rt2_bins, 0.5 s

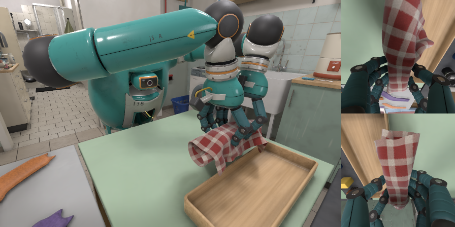R 577 -40 925, 0 23 -97, -100 -1 0, 43, tips 0 -32 145, 12 28 146, -12 27 147. L 576 14 923, 0 -24 -97, 100 1 0, 43, tips 0 33 145, 12 -28 147, -12 -27 147. Base. Camera 772 -348 1118, -73 56 -38, 61 79 1

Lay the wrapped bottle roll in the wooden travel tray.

0 128 128 128 128 128 128 198 128 128 128 128 128 128 128 128 128 128 128 128 128 129 128 199 128 128 128 128 128 128 128 128 128 148 122 128
